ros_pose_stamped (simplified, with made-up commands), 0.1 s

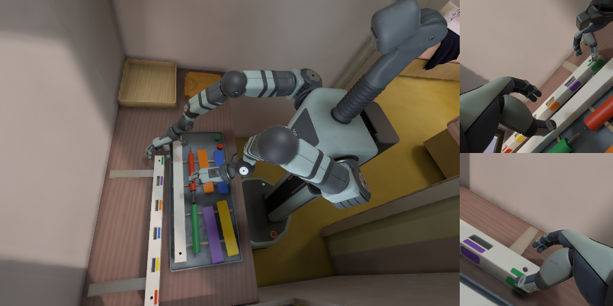R 645 -99 850, 12 46 -88, 99 0 14, 58, tips 13 4 105, 20 74 106, 5 75 105, -8 34 56. L 478 63 952, 31 -1 -95, -95 -3 -31, 45, tips 13 -10 104, 20 -68 105, 5 -68 105, -8 -34 56. Base. Camera 546 391 1727, -22 -49 -84, -98 11 19
right_pose: {position: {x: 0.6454, y: -0.0985, z: 0.8497}, orientation: {x: -0.674, y: -0.698, z: -0.213, w: 0.117}}
right_gripper: {position: 0.0578}
right_thumb: {thumb_x: 0.0128, thumb_y: 0.0042, thumb_z: 0.1046}
right_index: {index_x: 0.0197, index_y: 0.0745, index_z: 0.1055}
right_middle: {middle_x: 0.0051, middle_y: 0.0747, middle_z: 0.1052}
right_ring: {ring_x: -0.0084, ring_y: 0.0337, ring_z: 0.0556}
left_pose: {position: {x: 0.4778, y: 0.0628, z: 0.9517}, orientation: {x: -0.707, y: 0.689, z: -0.117, w: 0.105}}
left_gripper: {position: 0.0453}
left_thumb: {thumb_x: 0.0128, thumb_y: -0.0103, thumb_z: 0.1043}
left_index: {index_x: 0.0197, index_y: -0.0681, index_z: 0.1050}
left_middle: {middle_x: 0.0052, middle_y: -0.0684, middle_z: 0.1048}
left_ring: {ring_x: -0.0084, ring_y: -0.0340, ring_z: 0.0557}
base: {forward: 0.0000, left: 0.0000, turn_left: 0.000}

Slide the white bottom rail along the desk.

right_pose: {position: {x: 0.6445, y: -0.0943, z: 0.8436}, orientation: {x: -0.674, y: -0.698, z: -0.213, w: 0.117}}
right_gripper: {position: 0.0583}
right_thumb: {thumb_x: 0.0129, thumb_y: 0.0039, thumb_z: 0.1046}
right_index: {index_x: 0.0197, index_y: 0.0743, index_z: 0.1055}
right_middle: {middle_x: 0.0051, middle_y: 0.0749, middle_z: 0.1053}
right_ring: {ring_x: -0.0087, ring_y: 0.0337, ring_z: 0.0560}
left_pose: {position: {x: 0.4780, y: 0.0628, z: 0.9516}, orientation: {x: -0.707, y: 0.690, z: -0.117, w: 0.105}}
left_gripper: {position: 0.0456}
left_thumb: {thumb_x: 0.0129, thumb_y: -0.0100, thumb_z: 0.1043}
left_index: {index_x: 0.0197, index_y: -0.0683, index_z: 0.1050}
left_middle: {middle_x: 0.0051, middle_y: -0.0685, middle_z: 0.1048}
left_ring: {ring_x: -0.0084, ring_y: -0.0340, ring_z: 0.0558}
base: {forward: 0.0001, left: -0.0001, turn_left: 0.000}
